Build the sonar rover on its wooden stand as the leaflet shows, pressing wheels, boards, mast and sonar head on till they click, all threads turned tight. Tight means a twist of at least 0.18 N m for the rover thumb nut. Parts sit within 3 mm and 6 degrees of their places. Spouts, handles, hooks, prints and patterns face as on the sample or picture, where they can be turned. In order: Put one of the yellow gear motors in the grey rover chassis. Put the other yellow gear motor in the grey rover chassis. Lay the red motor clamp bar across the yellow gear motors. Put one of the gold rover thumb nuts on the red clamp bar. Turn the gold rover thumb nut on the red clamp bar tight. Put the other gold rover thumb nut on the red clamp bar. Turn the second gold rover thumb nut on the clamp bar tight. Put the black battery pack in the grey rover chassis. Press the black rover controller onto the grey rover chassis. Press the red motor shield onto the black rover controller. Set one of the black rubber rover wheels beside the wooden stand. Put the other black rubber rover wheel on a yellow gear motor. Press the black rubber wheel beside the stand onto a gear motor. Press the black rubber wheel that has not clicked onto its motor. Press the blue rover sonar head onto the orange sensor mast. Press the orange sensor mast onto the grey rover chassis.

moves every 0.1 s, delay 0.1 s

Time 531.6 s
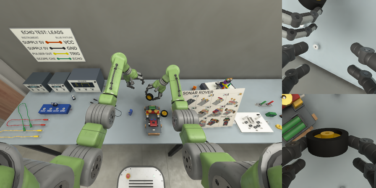C552 R517667378456590498418461542050t518466646i518532648m482544647r482455647e547617301 L489644392527595514407529478058t519537647i518463646m482463646r482537647e461597308 E500552

R489497484513469493500 L479484513488500524500e517449539
R489497483514466493500e494506497 L482485511492500518500e512463532
R488497482514464493500e489506489 L487491505495500511500e507477521
R489496483513463492500e489505490 L493493501e503488510
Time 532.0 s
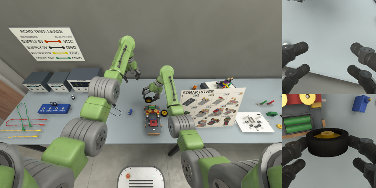C552 R513665371466594498406466492050t518466646i518532648m482544647r482455647e543619296 L481638397501600500403501476058t519537647i518463646m482463646r482537647e465579320 E500552

R490499483512463492500e493503497 Le501498504
R490498484511462492500
R491498485510462492500
R491501484508462491500 L500501498
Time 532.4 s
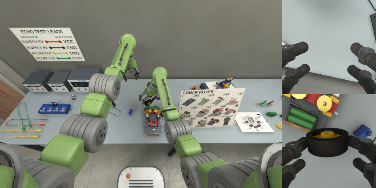C552 R510665365478598499422482440050t518466646i518532648m482544647r482455647e539622292 L481637397500600500403500476058t519537647i518463646m482463646r482537647e466579321 E500552

R491501484507461491500
R491502484506461491500
R491502484505462492500
R491503483503464492500
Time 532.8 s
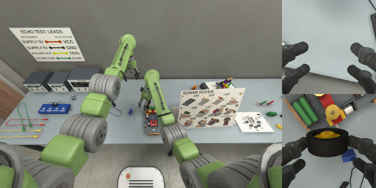C552 R506666359491600500464497407050t518466646i518532648m482544647r482455647e535625288 L481638397500600500403500476058t519537647i518463646m482463646r482537647e466579320 E500552

R491504484502469493500
R493504487501477494500
R496502491500485496500
R498501495
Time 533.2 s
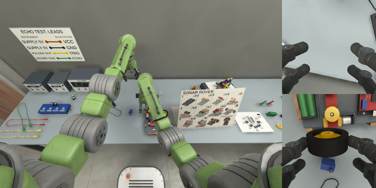C552 R504668354500600500499500400050t518466646i518532648m482544647r482455647e532627285 L481638397500600500403500476058t519537647i518463646m482463646r482537647e466579321 E500552

Re500505502
hold
hold
hold
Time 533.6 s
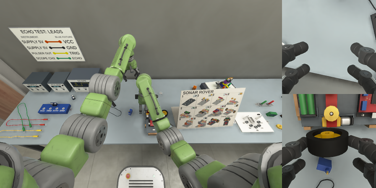C552 R504668354500600500500500400050t518466646i518532648m482544647r482455647e532627285 L481638397500600500403500476058t519537647i518463646m482463646r482537647e466579321 E500552

hold
hold
R501499499 L500499496
R502499500
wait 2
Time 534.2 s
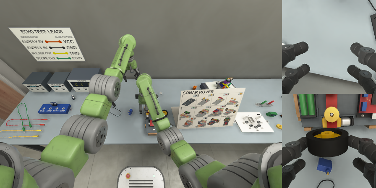C552 R504668354500600500500500400050t518466646i518532648m482544647r482455647e532627285 L481638396500600500403500476058t519537647i518463646m482463646r482537647e466580320 E500552

hold
R493503498
R487507498
R481514498501500499500
R479520499
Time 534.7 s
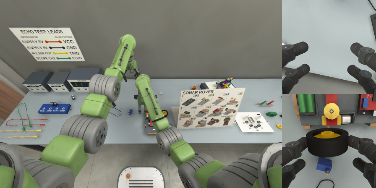C552 R501670354500600500500500400050t518466646i518532648m482544647r482455647e530628285 L481638396500600500403500476058t519537647i518463646m482463646r482537647e466580320 E500552

R485526499
R494527499
R501525499
R503521499
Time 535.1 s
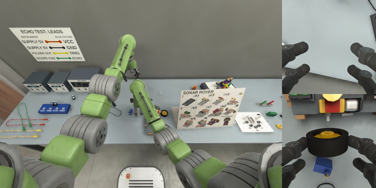C552 R496680354501600500500500400050t518466646i518532648m482544647r482455647e529630285 L481638396500600500403500476058t519537647i518463646m482463646r482537647e466580320 E500552

R504515498
R504509498
hold
hold
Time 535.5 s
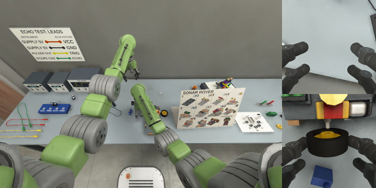C552 R497687354501600500500500400050t518466646i518532648m482544647r482455647e530632284 L481638396500600500403500476058t519537647i518463646m482463646r482537647e466580320 E500552

hold
R503499499
R505499499
R505499499499501500500
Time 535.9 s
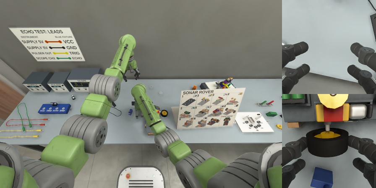C552 R498687354501600501500501400050t518466646i518532648m482544647r482455647e530632283 L481638396500600500403500476058t519537647i518463646m482463646r482537647e466580320 E500552

R504499499
R505499499500500500500
R505499499
R505499499
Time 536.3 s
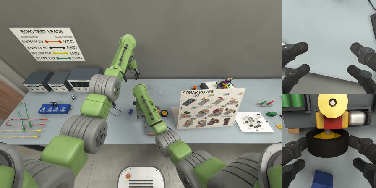C552 R500687354501600500500500400050t518466646i518532648m482544647r482455647e531632283 L481638396500600500403500476058t519537647i518463646m482463646r482537647e466580320 E500552

R505499499
hold
hold
hold
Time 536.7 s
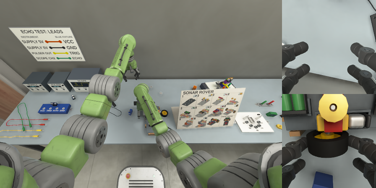C552 R501687354501600500500500400050t518466646i518532648m482544647r482455647e532633283 L481638396500600500403500476058t519537647i518463646m482463646r482537647e466580320 E500552

hold
Rt500500501i500497499m500495500r500505500
Rm500489500r500511500
Ri500497499m500488500r500511500
Ri500498499m500488500r500512500
Rt500508498i500488497m500493498r500508498
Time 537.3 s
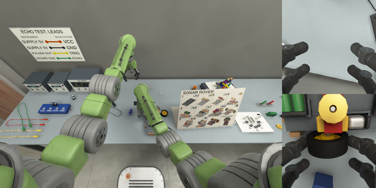C552 R501687354501600500499500400052t518465647i518532647m482534647r482465647e532633283 L481638396500600500403500476058t519537647i518463646m482463646r482537647e466580320 E500552

Rt500522494i500470490m500476493r500524493
Rt500533488i500455479m500463484r500538484
Rt500535486i500451475m500464483r500536483
R502500499t500536487i500452477m500480491r500520491
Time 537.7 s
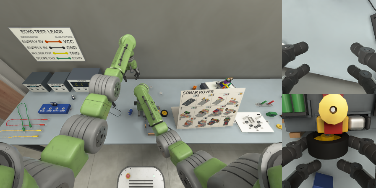C552 R501687354501600500499500400047t518467646i518531646m482506638r482494638e532633283 L481638396500600500403500476058t519537647i518463646m482463646r482537647e466580320 E500552

R504500499t500530491i500459484m500495500r500504500
R507501499t501523494i500467489m500504503r500497503
R509502498t501518496i500473493m500509504r500491504
R510503498t501514497i500478495m500513504r500488504
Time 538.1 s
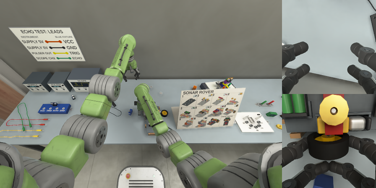C552 R502687354500600500499500400048t518468646i518531647m482507640r482492640e533633283 L481638396500600500403500476058t519537647i518463646m482463646r482537647e466580320 E500552

R512504498t501511498i500482496m500514504r500486504
R513504499t501510499i500484497m500511503r500489503
Rt501512498i500481496m500504501r500495501
Rt500517496i500475493m500495498r500505498
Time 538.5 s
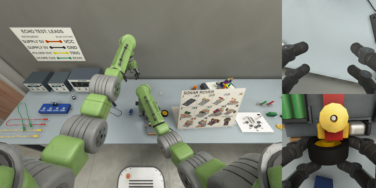C552 R504687354500600500499500400049t518467647i518532647m482522645r482478645e534633283 L481638397501600500403501476058t519537647i518463646m482463646r482537647e467580320 E500552

Rt500521495i500469491m500488496r500512496
Rm500489496r500512496
R506502498t501519495i500470491m500494498r500506498
R504501498t501516496i500474493m500502501r500497501
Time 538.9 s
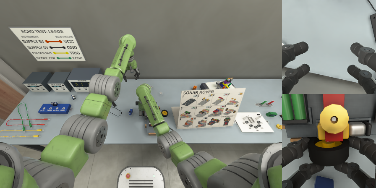C552 R504687354500600500499500400048t518468647i518532647m482511641r482488641e534633283 L481638397501600500403501476058t519537647i518463646m482463646r482537647e467580320 E500552

R502500498t501513497i500478495m500509503r500491503
R500499499t500511498i500482497m500511504r500489504
R499498499t500510498i500483497m500510503r500491503
Rt500512498i500480496m500503501r500497501
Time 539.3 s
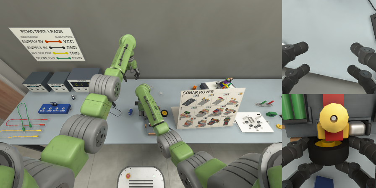C552 R503687354501600500499500400049t518467647i518532647m482520644r482480644e532633283 L481638396500600500403500476058t519537647i518463646m482463646r482537647e466580320 E500552

Rt500514497i500477494m500497499r500503499
Rt500517496i500473492m500492497r500507497
Ri500474493m500493498r500507498
Ri500475493m500497499r500503499
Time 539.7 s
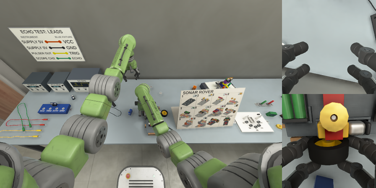C552 R503687354501600500499500400048t518467647i518532647m482517643r482482643e532633283 L481638396500600500403500476058t519537647i518463646m482463646r482537647e466580320 E500552

Rt500515497i500477494m500501501r500499501
Rt500514497i500479495m500504502r500496502
R499499499t500512498i500481496m500506502r500494502
Ri500482496m500506501r500494501
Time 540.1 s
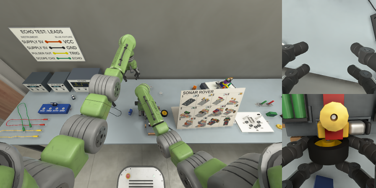C552 R502687354501600500499500400049t518467647i518532648m482518644r482481644e532633283 L481638396500600500403500476058t519537647i518463646m482463646r482537647e466580320 E500552

Rt500511498i500483496
Ri500482496
Rt500513497i500480495m500509502r500491502
Rm500518502r500482502
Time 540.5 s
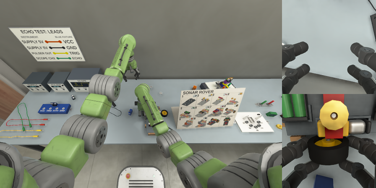C552 R502687354501600500499500400049t518467647i518532648m482524645r482475645e532633283 L481638396500600500403500476058t519537647i518463646m482463646r482537647e466580320 E500552

Rm500519502r500481502
Rm500519501r500481501
Rm500515500r500486500
Rm500511500r500489500
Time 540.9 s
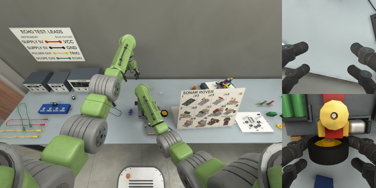C552 R502687354501600500499500400049t518467647i518532648m482547647r482453647e532633283 L481638396500600500403500476058t519537647i518463646m482463646r482537647e466580320 E500552

Rm500508500r500491500
Rm500506501r500493501
Rm500505501r500494501
hold
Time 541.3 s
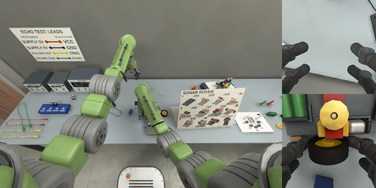C552 R502687354501600500499500400049t518467647i518532648m482556648r482442648e532633283 L481638396500600500403500476058t519537647i518463646m482463646r482537647e466580320 E500552

hold
hold
R501499499500500502500 L498504490500493496500t500497500i500503500m500503500r500497500
R501498499500500505500 L495510482499485491500t500491500i500508500m500508500r500492500
R502498499500500506500 L492520471497476485500t500494500i500505500m500505500r500495500
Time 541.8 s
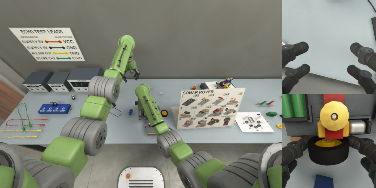C552 R502687354498600500500500400049t518467647i518532648m482557648r482441648e533633283 L480640393506600500406506466052t519534647i518466646m482466646r482534647e463584317 E500552

R502498499500500505500 L491525463495470481500t500495499i500507499m500507499r500492499
R501498499500500505500 L491530458492466478500t500498500i500501500m500502500r500498500
R501498499501500506500 L492532457489465477500t500495500i500504500m500504500r500495500
R502498499501500506500 L494535457485465476500i500504501m500504501e476533460
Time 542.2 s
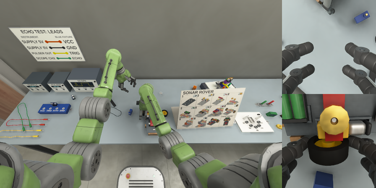C552 R503687354490599500500500400049t518467647i518532648m482557648r482441648e535634282 L478651378534594500435524428042t519528646i518470646m482471646r482529647e453598301 E500552

R502498499500500505500 L497537458483466476500e480533461
R501499500500500503500e502502501 L500540458480468476500t500496499i500506499m500506499r500494499
R501499500e501502501 L504542460479471478500t500490497i500513496m500513496r500486496
Re500502501 L511542466481477481500t499500500i500501500m500501500r500500501
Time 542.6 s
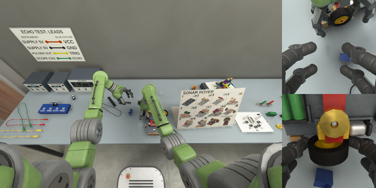C552 R503686354485599500500500400049t518467647i518532648m482557648r482441648e537635282 L478666362563578500482515403027t519522645i518478645m482479645r482521645e447610285 E500552

L516539473484483485500t500503501i500497501m500496501r500504501
L520533483490490490500i500494502
L521525491495495495500m500497501
R501499499 L521520497
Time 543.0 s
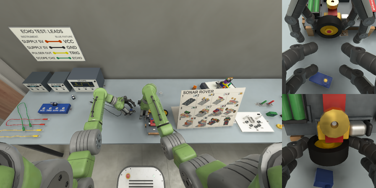C552 R503686354485599500499500400049t518467647i518532648m482557648r482441648e537635282 L486680354574567500500500400032t519524646i518476646m482475646r482524646e447617280 E500552

L520518498
L519516499
L517514498
L514511499
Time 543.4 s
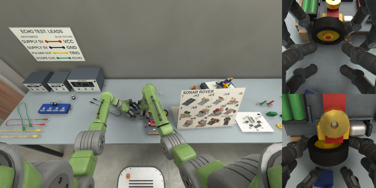C552 R503686354485599500499500400049t518467647i518532648m482557648r482441648e537635281 L494687354574567500500499400033t519524646i518476646m482475647r482525646e449620281 E500552

L510507499
L505504499
hold
hold
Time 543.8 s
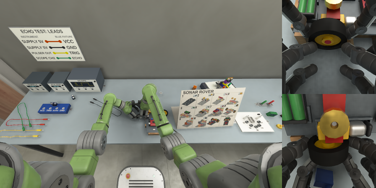C552 R503686354485599500499500400049t518467647i518532648m482557648r482441648e537635282 L496689354574567500500500400033t519524646i518476646m482475647r482525646e450621281 E500552

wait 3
R501499499 L501499500
R502499499
L501499500
hold
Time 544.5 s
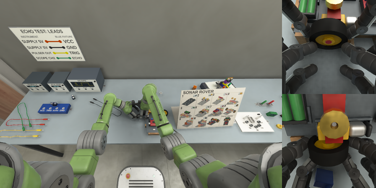C552 R503686354485599500499500400049t518467647i518532648m482557648r482441648e537635281 L496689354574567500500500400033t519524646i518476646m482475647r482525646e450620281 E500552

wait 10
R501500499t500507499i500490498m500503500r500497500e500494501 L504500500e501496504
Rt500499500i500499500m500499500r500499500 L507500500
Ri500501500m500501500 L509500500
Rt500498500i500501500m500501500r500499500 L511501499t499499500i500499501
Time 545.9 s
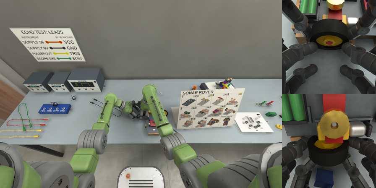C552 R503688354485599500499500400051t518466647i518533648m482558648r482440648e537635281 L497691355574567500501500400033t519525646i518476646m482475647r482525646e451621282 E500552

Rt500498500i500502500m500503500r500498500 L513501499i500498502
Rt500497500i500503500m500503500r500497500 L514502499t499498501i500497503
Rt500486499i500511499m500510499r500491499 L517503498t500497501i500498503
R503499499t500472498i500521499m500512499r500490499 L519503498t501495500i500499503
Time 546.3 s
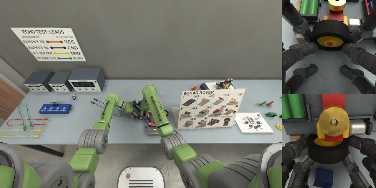C552 R504688355486599500499500400055t518464647i518535648m482561648r482437648e539635282 L500691355575567501501500400033t518526647i518477645m482475647r482525646e453621283 E500552

R504497500t500469498i500521499m500511499r500491499 L519503498t502494499
R504494502t500467497m500506499 L519503498500501501500t503493499
Rt500466495r500498499
Rm500499500
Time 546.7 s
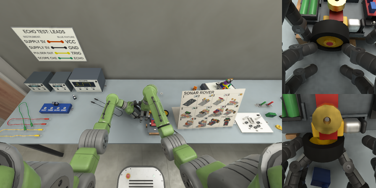C552 R505686355486599500499500400100t519441646i518557647m482573647r482427647e540635283 L501691356575566502502500400033t518525647i518476645m482475647r482525646e454621283 E500552

Rt500504501m500498500 Lt500499499i500499502
Rt500514504m500497500r500501500 Li500497503
Rt500514503m500496499r500503500 Lt500496498i500498503
Rt500507501m500496499r500504500 Lt501494499i500500503
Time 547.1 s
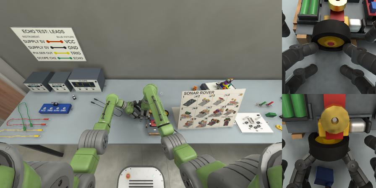C552 R505686355486599500499500400104t519438646i518558647m482570647r482427647e540635281 L501691355575566501502500400033t518527646i518478644m482475647r482525646e454621282 E500552

R505499499m500496500r500504500 Lt502491499i500501503
R506499499m500496500r500504500 Lt503489499i500503503
R506500499m500496500r500504500
R505500499m500495500r500504500
